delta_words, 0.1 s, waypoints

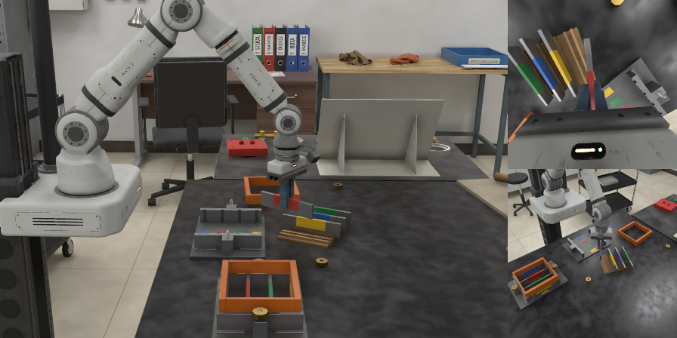R 89 608 1606, 1 100 0, -64 0 -77, 8. Base. Camera 719, 0 31 95, 100 -1 0

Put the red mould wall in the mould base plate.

R left 70 up 6 away 6 cw 23 close 8 B500500500
